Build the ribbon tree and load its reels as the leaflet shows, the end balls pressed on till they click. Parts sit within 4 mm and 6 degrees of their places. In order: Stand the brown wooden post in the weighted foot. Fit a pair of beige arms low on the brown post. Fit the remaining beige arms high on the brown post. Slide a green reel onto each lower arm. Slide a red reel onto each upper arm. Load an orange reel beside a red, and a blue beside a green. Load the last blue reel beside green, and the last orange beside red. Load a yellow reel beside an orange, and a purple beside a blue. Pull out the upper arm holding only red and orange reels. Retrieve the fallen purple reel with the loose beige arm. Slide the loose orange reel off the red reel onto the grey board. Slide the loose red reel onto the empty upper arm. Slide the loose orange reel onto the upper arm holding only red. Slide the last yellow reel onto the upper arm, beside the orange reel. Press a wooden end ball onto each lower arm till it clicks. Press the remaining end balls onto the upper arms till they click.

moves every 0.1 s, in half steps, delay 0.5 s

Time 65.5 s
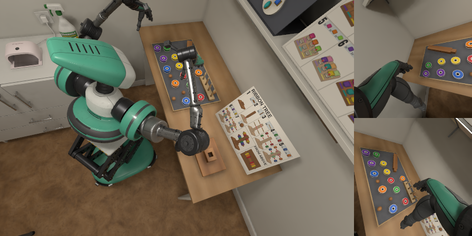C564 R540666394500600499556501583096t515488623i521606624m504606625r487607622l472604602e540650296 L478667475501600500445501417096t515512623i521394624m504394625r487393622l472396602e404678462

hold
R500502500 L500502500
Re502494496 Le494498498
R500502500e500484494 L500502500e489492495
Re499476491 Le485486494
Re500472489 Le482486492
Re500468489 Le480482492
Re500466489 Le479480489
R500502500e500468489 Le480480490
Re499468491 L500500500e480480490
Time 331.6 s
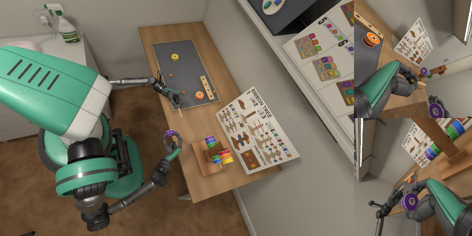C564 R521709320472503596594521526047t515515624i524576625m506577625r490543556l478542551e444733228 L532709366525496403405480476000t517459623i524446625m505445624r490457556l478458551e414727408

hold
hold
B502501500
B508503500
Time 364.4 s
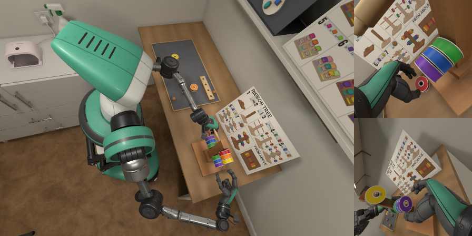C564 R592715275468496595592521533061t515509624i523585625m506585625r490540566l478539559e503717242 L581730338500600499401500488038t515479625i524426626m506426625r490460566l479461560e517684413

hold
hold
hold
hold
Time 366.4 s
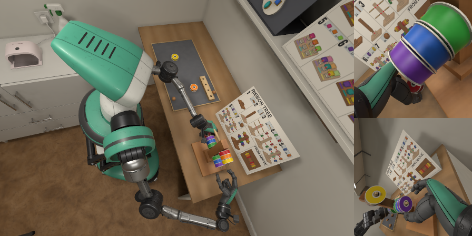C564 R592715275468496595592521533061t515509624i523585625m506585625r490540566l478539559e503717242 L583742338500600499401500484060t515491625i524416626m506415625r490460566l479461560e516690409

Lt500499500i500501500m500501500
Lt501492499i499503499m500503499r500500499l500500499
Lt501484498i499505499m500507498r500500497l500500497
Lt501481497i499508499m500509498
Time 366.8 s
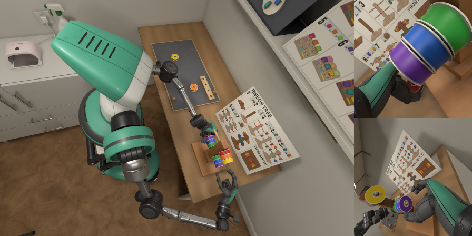C564 R592715275468496595592521533061t515509624i523585625m506585625r490540566l478539559e503717242 L583741338500600499401500484050t515486625i524421626m506421625r490460566l479461560e516690409

Lr500500497l501500497
Lt501482497i499510499m500510498r500500497
Ll501499498
Lr500500497l500500498
hold
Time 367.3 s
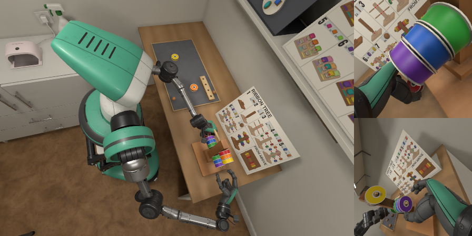C564 R592715275468496595592521533061t515509624i523585625m506585625r490540566l478539559e503717242 L583741338500600499401500484048t515485624i524423625m506422625r490460565l479460559e516690409

Lr500499497l500500498
L497496501
L498484504e504486506
L498470510r500499498l500499498
L492466525
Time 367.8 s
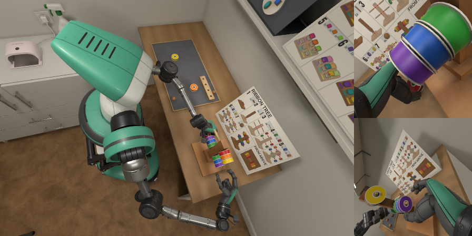C564 R592715275468496595592521533061t515509624i523585625m506585625r490540566l478539559e503717242 L583741338500600499401500484046t515484624i524423626m507423625r490460560l479460554e516690409

L488468540
L487478542r500498499l500499499
L488486534
L495494517
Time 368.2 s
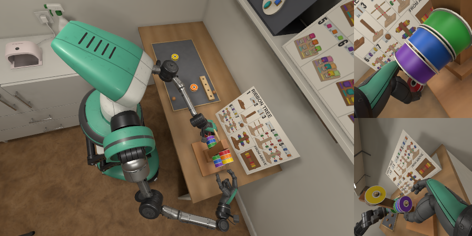C564 R592715275468496595592521533061t515509624i523585625m506585625r490540566l478539559e503717242 L583739338501600499401500484046t515484624i524423626m507423625r490459558l479460553e516689410

L498498506
L500500500
hold
hold
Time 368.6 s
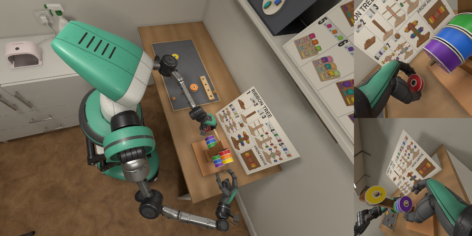C564 R592715275468496595592521533061t515509624i523585625m506585625r490540566l478539559e503717242 L580733346501600498401501484046t515484624i524424626m507423625r490457556l478458551e515686418

hold
L498492499494498500500
L497484497486498498500
L495476496476496496500
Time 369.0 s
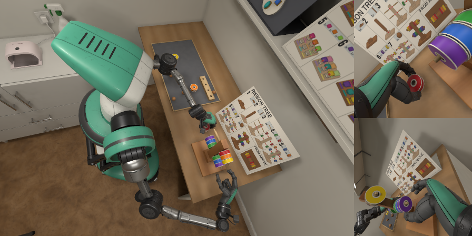C564 R592715275468496595592521533061t515509624i523585625m506585625r490540566l478539559e503717242 L580733347501600499401500484046t515484624i524423626m507423625r490457556l478458550e514686420

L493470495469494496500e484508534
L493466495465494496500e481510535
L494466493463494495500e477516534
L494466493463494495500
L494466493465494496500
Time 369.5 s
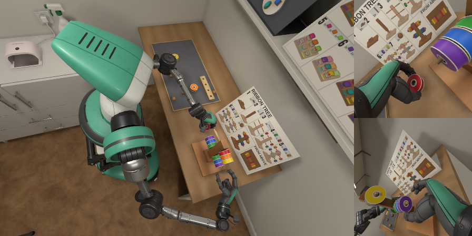C564 R592715275468496595592521533061t515509624i523585625m506585625r490540566l478539559e503717242 L580732347501600494401500484046t515484624i524424626m507423625r490457556l478458550e513687421

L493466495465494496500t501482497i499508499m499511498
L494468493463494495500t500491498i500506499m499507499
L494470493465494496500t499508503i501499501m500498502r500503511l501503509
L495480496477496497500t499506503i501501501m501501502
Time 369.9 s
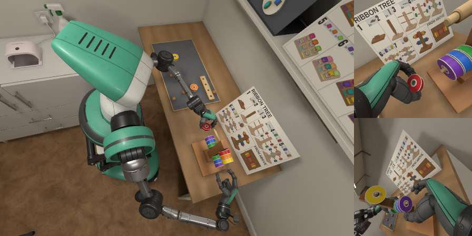C564 R592715275468496595592521532061t515509624i523585625m506585625r490540566l478539559e503717242 L579725345506595469402499479046t515484624i524424626m507423625r490457556l478458550e509689429

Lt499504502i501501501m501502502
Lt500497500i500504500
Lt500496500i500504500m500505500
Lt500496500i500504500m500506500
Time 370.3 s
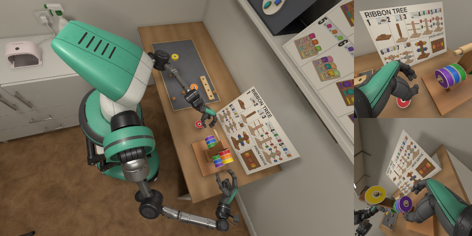C564 R592715275468496595592521533061t515509624i523585625m506585625r490540566l478539559e503717242 L578717342511583445403496475016t516465621i523435624m506434623r490457556l478458550e504694434

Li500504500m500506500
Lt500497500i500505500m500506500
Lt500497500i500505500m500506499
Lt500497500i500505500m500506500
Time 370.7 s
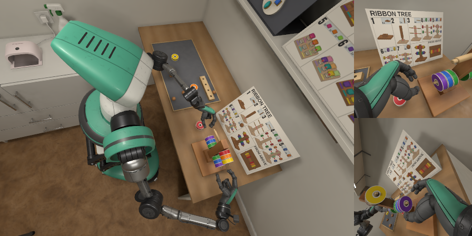C564 R592715275468496595592521533061t515509624i523585625m506585625r490540566l478539559e503717242 L577714342513577437404495474019t515470624i524436625m507436626r490460566l479461559e502697435

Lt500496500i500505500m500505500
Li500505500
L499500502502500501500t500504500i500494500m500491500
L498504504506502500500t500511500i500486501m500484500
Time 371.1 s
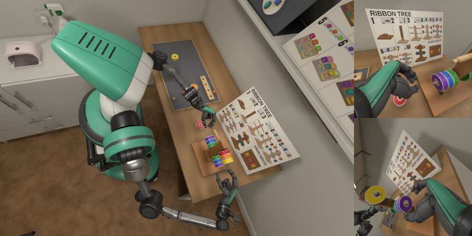C564 R592715275468496595592521533061t515509624i523585625m506585625r490540566l478539559e503717242 L577714342513577438404495474009t515466624i524441625m507443626r490460566l479461559e502697435

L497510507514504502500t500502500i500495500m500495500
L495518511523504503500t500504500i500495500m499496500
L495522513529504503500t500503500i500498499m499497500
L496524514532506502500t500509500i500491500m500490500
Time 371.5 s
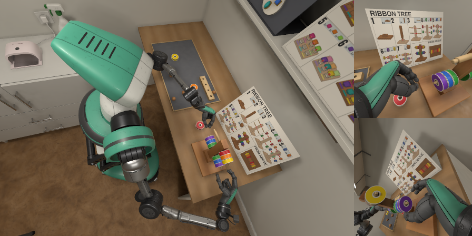C564 R592715275468496595592521533061t515509624i523585625m506585625r490540566l478539559e503717242 L577714342513577438404495474000t515462624i524448626m507450625r490460566l479461559e502697435

L496524516532508502500t500502500i500497500m500497500
L496524516533506505500t500505500i500494500m500495500
L494526515533506505500i500497500m500498500
L494526515533506503500t500509500i500492500m500492500e517478485
